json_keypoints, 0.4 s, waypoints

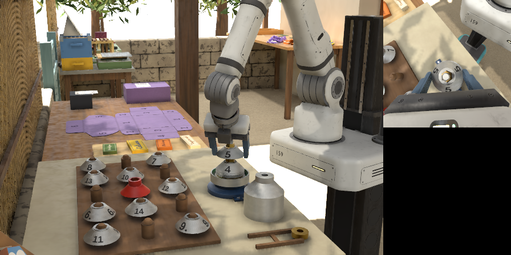R 390 -3 102, -37 -32 -87, -65 76 0, 76. Camera 1128 961 511, -52 -81 -27, -84 54 -1
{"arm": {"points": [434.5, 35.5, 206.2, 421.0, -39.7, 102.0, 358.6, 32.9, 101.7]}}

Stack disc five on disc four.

{"arm": {"points": [434.2, 35.4, 172.4, 425.3, -44.5, 68.0, 354.3, 37.8, 67.7]}}
